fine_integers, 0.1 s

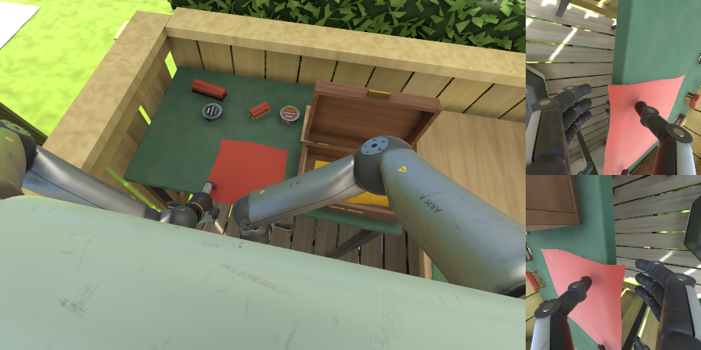R 373 58 -1, 57 -1 -82, -82 -1 -57, 64, tips 0 -41 145, 23 40 146, 0 40 147, -23 40 147. L 373 242 -3, 58 -1 -82, 82 1 58, 64, tips 0 41 145, 23 -40 147, 0 -40 147, -23 -40 147. Base. Head 12 64. Camera 113 14 795, 43 9 -90, 21 -98 0
37341,5803,-94,-18885,18726,-5927,6399,0,-4130,14507,2303,3988,14650,0,4039,14656,-2303,3985,14681,37291,24154,-300,18605,18695,5852,6355,0,4134,14507,2303,-3986,14650,0,-3990,14663,-2303,-4043,14690,0,0,0,2081,11153

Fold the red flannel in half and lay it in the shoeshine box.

38558,6149,89,-18775,18699,-5886,5467,0,-3631,14507,2303,3489,14650,0,3540,14656,-2303,3486,14681,38692,24525,-21,18589,18702,5858,5423,0,3636,14507,2303,-3487,14650,0,-3491,14663,-2303,-3544,14690,0,-10,-7,2101,11147
